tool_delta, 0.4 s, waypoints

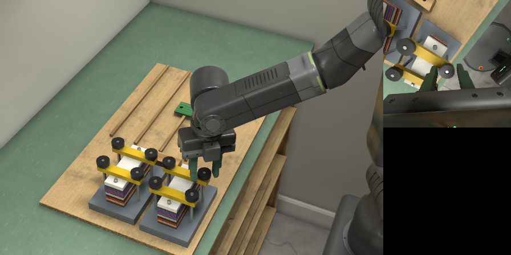R 52 881 845, 0 100 0, 97 0 25, 38. Base. Camera 1008, 2 66 75, 100 -3 0

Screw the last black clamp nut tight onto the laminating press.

R500500499499500387500 B500500500
